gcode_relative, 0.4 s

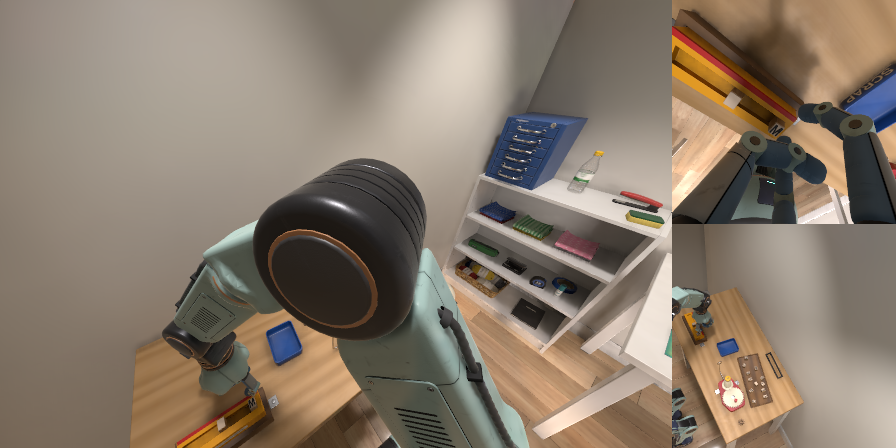R 345 231 108, 0 -1 -100, 18 -98 0, 36, tips 0 28 102, 22 12 147, -21 12 146. Base. Camera 48 161 707, 68 -46 -57, -56 -83 0

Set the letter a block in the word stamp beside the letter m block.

G91 G1 X49.1 Y-94.7 Z0.3 A0.0 B0.0 C19.2 S36.0
M100 (thumb) 0.0 -0.1 -0.1
